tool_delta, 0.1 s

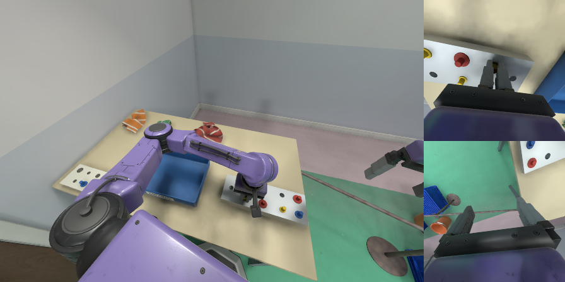R 486 351 171, 0 100 0, -88 0 47, 94. L 123 533 197, 0 100 0, -96 0 27, 11. Base. Head 28 48. Camera 1391, 0 74 67, 100 0 0

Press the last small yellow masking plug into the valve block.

R499500501 L500501507500500500489 B500500500
